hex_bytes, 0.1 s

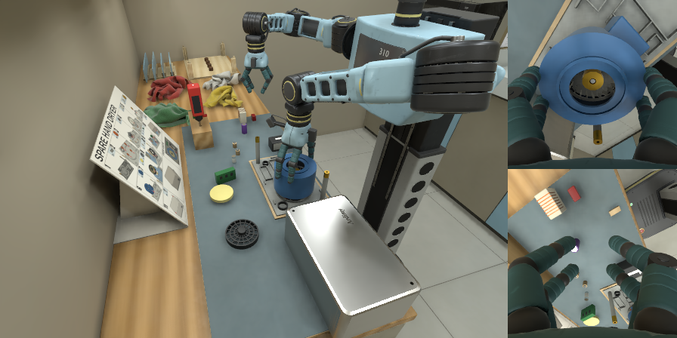R 1 398 1006, 1 100 0, 97 -1 -25, 34, tips 19 -25 130, 19 25 131, -19 25 131, -19 -25 131. L 101 463 606, 0 100 -1, 57 0 82, 106, tips 18 61 132, 19 -62 131, -19 -60 132, -19 62 132. Base. Camera 1440, -2 62 79, 100 3 0

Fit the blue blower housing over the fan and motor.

800800800800800800B1A8008008008008008008008008008008008007FA7FF8258008008002FE800800800800800800800800800800800800800800800
